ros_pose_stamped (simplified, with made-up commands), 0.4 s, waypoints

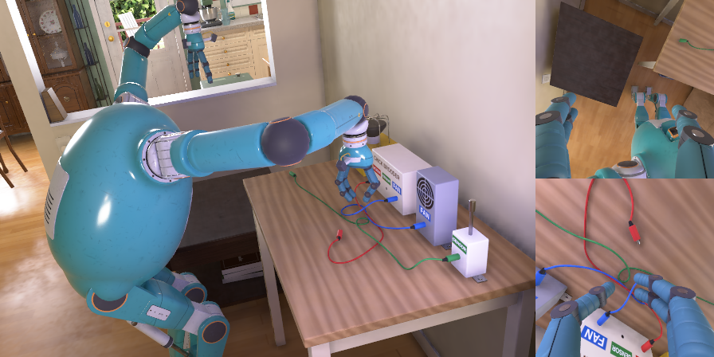R 491 -397 90, 0 -1 -100, -42 91 -1, 26, tips 0 -22 145, 12 21 147, -12 21 147. L 357 256 356, 0 0 -100, 0 -100 0, 126, tips 0 75 145, 12 -74 147, -12 -74 147. Base. Camera -169 -1236 665, 39 82 -42, 86 -49 -13
right_pose: {position: {x: 0.4907, y: -0.3968, z: 0.0904}, orientation: {x: 0.213, y: -0.977, z: 0.007, w: 0.003}}
right_gripper: {position: 0.0256}
right_thumb: {thumb_x: 0.0000, thumb_y: -0.0221, thumb_z: 0.1452}
right_index: {index_x: 0.0115, index_y: 0.0206, index_z: 0.1465}
right_middle: {middle_x: -0.0115, middle_y: 0.0207, middle_z: 0.1466}
left_pose: {position: {x: 0.3574, y: 0.2558, z: 0.3557}, orientation: {x: 1.000, y: 0.000, z: 0.000, w: 0.000}}
left_gripper: {position: 0.1261}
left_thumb: {thumb_x: 0.0000, thumb_y: 0.0751, thumb_z: 0.1454}
left_index: {index_x: 0.0115, index_y: -0.0741, index_z: 0.1465}
left_middle: {middle_x: -0.0115, middle_y: -0.0741, middle_z: 0.1465}
base: {forward: 0.0000, left: 0.0000, turn_left: 0.000}

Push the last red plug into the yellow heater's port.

right_pose: {position: {x: 0.4317, y: -0.4111, z: 0.0657}, orientation: {x: 0.370, y: -0.929, z: 0.005, w: 0.004}}
right_gripper: {position: 0.0254}
right_thumb: {thumb_x: 0.0000, thumb_y: -0.0226, thumb_z: 0.1458}
right_index: {index_x: 0.0115, index_y: 0.0214, index_z: 0.1468}
right_middle: {middle_x: -0.0115, middle_y: 0.0202, middle_z: 0.1463}
left_pose: {position: {x: 0.3573, y: 0.2558, z: 0.3558}, orientation: {x: 1.000, y: 0.000, z: 0.000, w: 0.000}}
base: {forward: 0.0000, left: 0.0003, turn_left: 0.001}
